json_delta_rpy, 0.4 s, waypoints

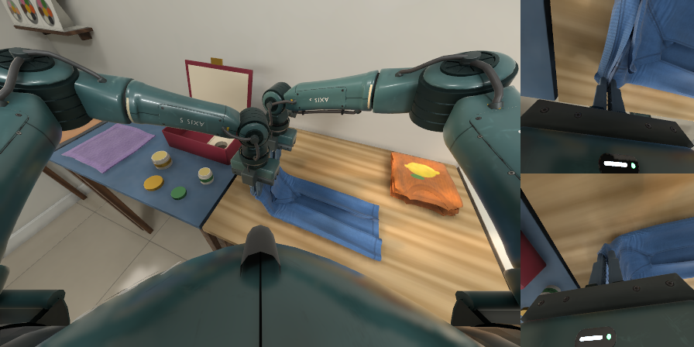R 525 -48 881, 0 -3 -100, -41 -91 2, 6. L 400 10 882, -1 -2 -100, -39 -92 3, 4. Base. Head 0 49. Camera 107 0 1289, 66 0 -75, 0 -100 0

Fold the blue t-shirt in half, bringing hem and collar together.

{"right": {"position": {"x": -13.2, "y": -27.7, "z": 26.2}, "rotation": {"roll": 2.4, "pitch": -1.0, "yaw": 0.0}}, "left": {"position": {"x": -14.3, "y": -28.0, "z": 27.0}, "rotation": {"roll": 2.5, "pitch": -1.1, "yaw": -0.2}, "grip": 0.00}, "base": {"forward": -0.1, "left": 0.0, "turn_left": 0.0}}
